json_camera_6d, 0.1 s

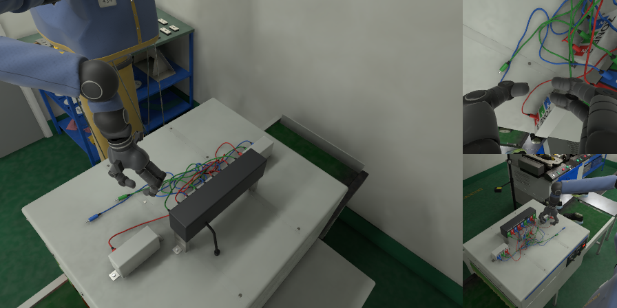R -266 100 915, 7 71 70, 95 16 -25, 36, tips 0 -30 159, 15 28 160, -15 29 160. Base. Camera 887, 9 -66 -74
{"arm": {"position": [-0.266, 0.100, 0.915], "rotation": [0.295, -0.687, 0.664, 0.953, 0.164, -0.254], "gripper": 0.036, "thumb": [0.000, -0.030, 0.159], "index": [0.015, 0.028, 0.160], "middle": [-0.015, 0.029, 0.160]}, "base": [0.000, 0.000, 0.000]}

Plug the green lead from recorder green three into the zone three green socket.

{"arm": {"position": [-0.300, 0.098, 0.938], "rotation": [0.633, -0.532, 0.562, 0.774, 0.430, -0.465], "gripper": 0.037, "thumb": [0.000, -0.030, 0.159], "index": [0.015, 0.029, 0.160], "middle": [-0.015, 0.029, 0.161]}, "base": [0.000, 0.000, 0.000]}
